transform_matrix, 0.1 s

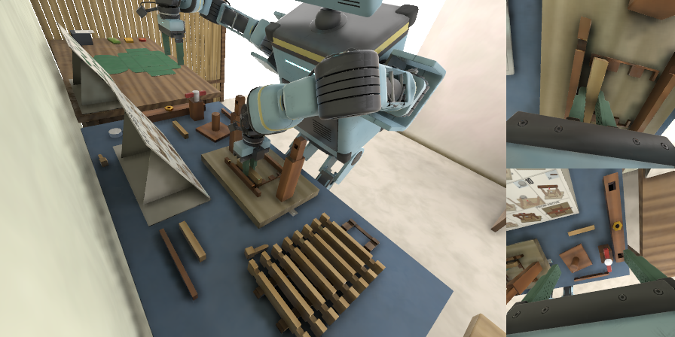R 421 -403 297, 0 0 -100, 0 -100 0, 110. L 363 33 51, 0 1 -100, -100 -1 0, 17. Base. Camera 749 483 567, -51 -57 -65, -80 59 11
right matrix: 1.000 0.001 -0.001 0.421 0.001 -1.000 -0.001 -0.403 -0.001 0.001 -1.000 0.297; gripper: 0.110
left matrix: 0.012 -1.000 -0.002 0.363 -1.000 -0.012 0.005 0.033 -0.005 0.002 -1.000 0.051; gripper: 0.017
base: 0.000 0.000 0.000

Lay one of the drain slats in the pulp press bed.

left matrix: 0.011 -1.000 -0.002 0.363 -1.000 -0.011 0.004 0.033 -0.004 0.002 -1.000 0.045; gripper: 0.000
